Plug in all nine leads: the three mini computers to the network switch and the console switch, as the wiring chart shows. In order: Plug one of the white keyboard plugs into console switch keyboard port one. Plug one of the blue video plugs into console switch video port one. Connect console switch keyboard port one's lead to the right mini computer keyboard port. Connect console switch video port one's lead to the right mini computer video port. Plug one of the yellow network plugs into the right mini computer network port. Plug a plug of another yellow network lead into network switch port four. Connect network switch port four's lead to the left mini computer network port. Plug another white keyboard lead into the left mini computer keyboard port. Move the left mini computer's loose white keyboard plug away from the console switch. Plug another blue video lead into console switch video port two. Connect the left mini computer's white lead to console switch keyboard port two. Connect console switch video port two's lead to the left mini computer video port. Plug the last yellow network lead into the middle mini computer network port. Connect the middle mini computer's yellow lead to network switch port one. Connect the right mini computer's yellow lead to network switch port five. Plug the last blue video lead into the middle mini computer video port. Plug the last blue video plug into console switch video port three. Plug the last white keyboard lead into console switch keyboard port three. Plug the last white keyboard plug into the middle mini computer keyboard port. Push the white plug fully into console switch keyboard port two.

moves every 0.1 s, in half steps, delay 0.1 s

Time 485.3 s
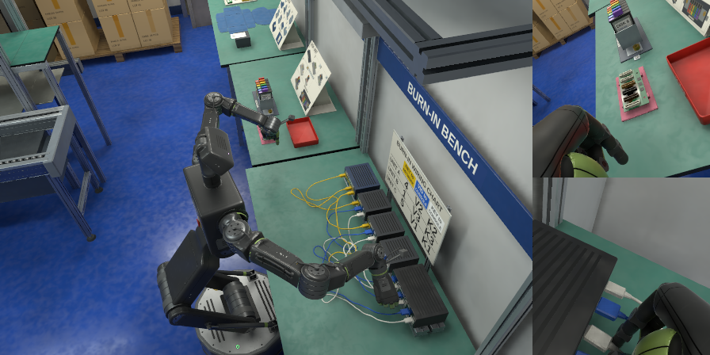C544 R584854436525597504512501401000t514539625i517555626m506544566r490540558l478541553e510782419 L483830648516598506536500407009t515470624i515436625m506457574r490459566l479461560e415768648

R503496495500508498500t502518493i502483493m500501498r500501499
R505496495500508498500t503519492i503481492
R505496495500508500500t504521492i504480491m500501499r499501499
R507496497500508500500r499501499
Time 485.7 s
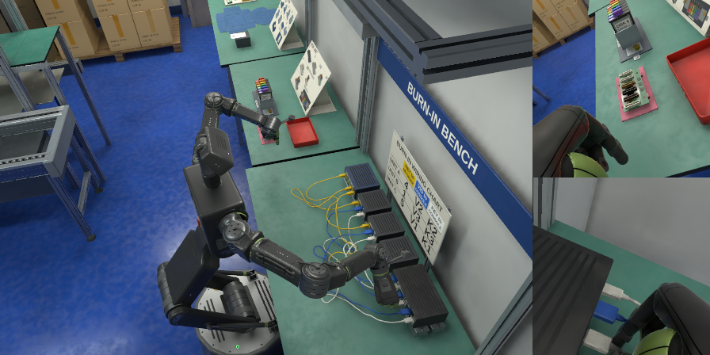C544 R585854435525597503506501400000t513540624i516555626m506545563r490541557l478541552e511782420 L483830648516598506536500407009t515470624i515436625m506457574r490459566l479461560e415768648

R507498497500506498500r499502499
R508498500500504498500t505520492
R508496500
R510496502500502498500
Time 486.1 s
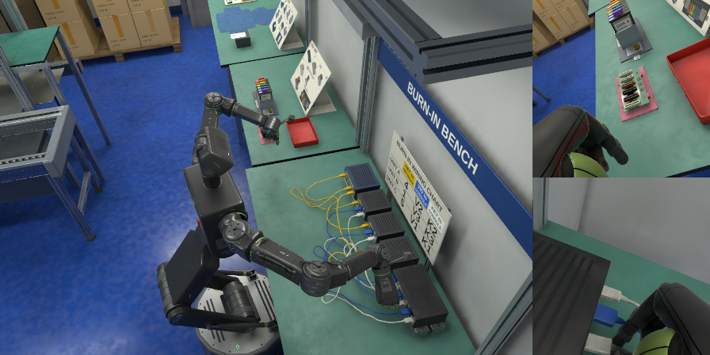C544 R586854434525597501501501400000t511541624i516555626m506545563r490543556l478541551e512783421 L483830648516598506536500407009t515470624i515436625m506457574r490459566l479461560e415768648

R509496504
hold
hold
R507496506
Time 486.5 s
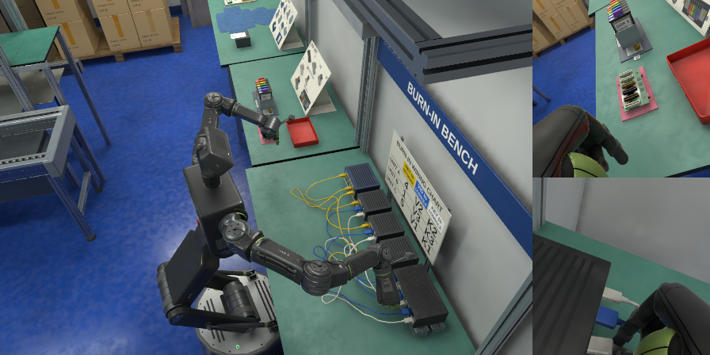C544 R586854434526597501500501400000t510542623i516555626m506545563r490543556l478541551e512783422 L483830648516598506536500407009t515470624i515436625m506457574r490459566l479461560e415768648

R507496507
hold
R509496508
hold
hold
